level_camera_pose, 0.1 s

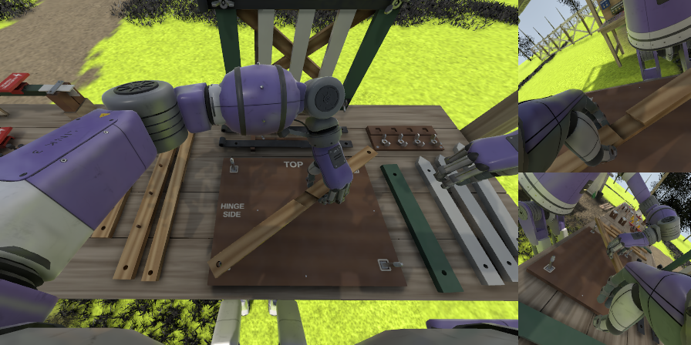R 430 339 173, 0 100 0, -100 0 3, 20, tips 15 29 125, 24 64 126, 6 64 126, -10 40 66. L 146 402 176, -4 100 -3, -55 0 84, 30, tips 15 -25 124, 20 -70 125, 4 -70 125, -12 -69 122. Base. Head 0 60. Camera 1332, 0 87 50, 100 0 0
R608585293500600500400500503020t500500500i500500500m500500500r500500500 L537600294496600497445500584030t500500500i500500500m500500500r500500500 B500500500 E500500

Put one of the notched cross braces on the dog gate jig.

R608585293500600500400500503021i500501500 L537602294496600497446500584016t500471490i500517495m500508497r500504499 E500499
